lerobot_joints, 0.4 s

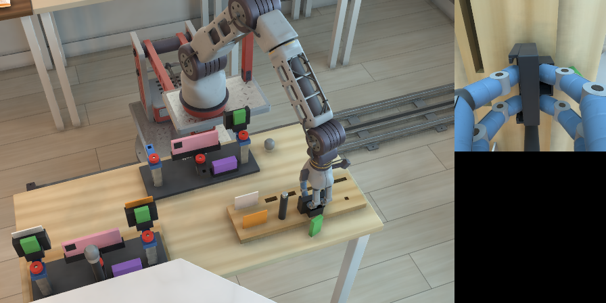R joints -14 34 96 0 50 16, 884 142 75, 1 0 -100, 100 -3 1, 12, tips 18 -14 146, 18 14 146, -18 15 146, -18 -14 146. Torso joints 272. Base. Camera 1684 -419 1311, -63 23 -74, 35 94 0
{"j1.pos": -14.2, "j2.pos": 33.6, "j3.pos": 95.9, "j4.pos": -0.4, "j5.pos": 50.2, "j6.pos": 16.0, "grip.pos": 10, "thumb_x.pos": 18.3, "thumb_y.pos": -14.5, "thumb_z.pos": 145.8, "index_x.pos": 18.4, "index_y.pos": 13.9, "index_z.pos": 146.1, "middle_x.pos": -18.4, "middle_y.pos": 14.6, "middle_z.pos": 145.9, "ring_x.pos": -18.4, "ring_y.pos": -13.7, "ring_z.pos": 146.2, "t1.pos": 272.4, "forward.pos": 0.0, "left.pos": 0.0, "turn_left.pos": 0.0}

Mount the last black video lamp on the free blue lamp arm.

{"j1.pos": -14.1, "j2.pos": 31.1, "j3.pos": 94.6, "j4.pos": -0.4, "j5.pos": 54.0, "j6.pos": 15.9, "grip.pos": 0, "thumb_x.pos": 18.3, "thumb_y.pos": -0.7, "thumb_z.pos": 140.0, "index_x.pos": 18.4, "index_y.pos": -7.6, "index_z.pos": 136.4, "middle_x.pos": -18.4, "middle_y.pos": -6.7, "middle_z.pos": 136.3, "ring_x.pos": -18.4, "ring_y.pos": 8.5, "ring_z.pos": 135.8, "t1.pos": 272.4, "forward.pos": 0.0, "left.pos": 0.1, "turn_left.pos": 0.0}
